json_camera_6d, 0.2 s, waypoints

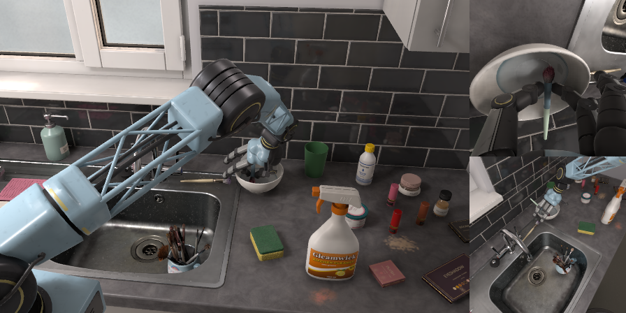R 64 56 1486, -25 56 79, -97 -20 -16, 10, tips 0 -18 175, 30 95 176, 0 15 178, -30 95 176. Camera 1930, -1 -83 -55
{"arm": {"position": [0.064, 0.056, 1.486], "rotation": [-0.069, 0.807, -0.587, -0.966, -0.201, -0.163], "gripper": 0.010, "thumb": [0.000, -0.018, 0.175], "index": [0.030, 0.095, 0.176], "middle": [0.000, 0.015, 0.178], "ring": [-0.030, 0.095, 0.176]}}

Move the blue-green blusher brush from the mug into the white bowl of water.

{"arm": {"position": [0.062, 0.059, 1.492], "rotation": [-0.069, 0.806, -0.587, -0.966, -0.201, -0.162], "gripper": 0.000, "thumb": [0.000, -0.012, 0.173], "index": [0.030, 0.095, 0.177], "middle": [0.000, 0.003, 0.173], "ring": [-0.030, 0.095, 0.177]}}
